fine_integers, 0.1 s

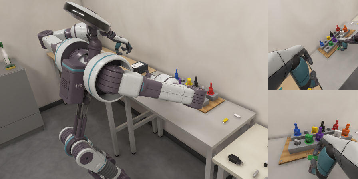R 663 102 56, 28 43 -86, 85 -53 1, 5, tips 24 39 133, 27 73 136, 9 55 81. L 532 395 327, 0 1 -100, -97 26 0, 15, tips 24 -33 133, 26 -82 135, 9 -55 92. Base. Camera -432 -1093 1008, 49 72 -50, 79 -61 -9
66329,10205,5573,-24562,-13641,-6798,463,2422,3874,13297,2679,7278,13576,875,5477,8096,53207,39546,32703,-19107,24870,79,1480,2442,-3328,13339,2579,-8230,13493,864,-5467,9249,0,0,0

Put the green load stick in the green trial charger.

67999,10081,8408,-24173,-16653,-3976,0,2522,4274,13097,2779,6878,13375,875,5577,7997,53223,39581,32657,-19110,24877,82,1530,2490,-3316,13375,2576,-8233,13487,864,-5469,9261,-4,3,-3
